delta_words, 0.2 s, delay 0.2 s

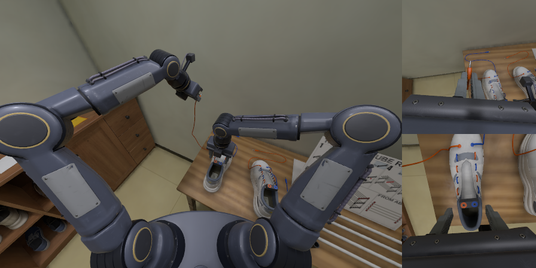R 84 557 334, 1 100 0, 91 0 -42, 66. L -18 338 506, 38 80 46, 77 0 -64, 8. Base. Head 0 49. Camera 1537, 0 75 66, 100 0 0

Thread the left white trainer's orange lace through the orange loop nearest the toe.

R up 10 tipaway 0 L right 0 close 8 B500500500 E500500
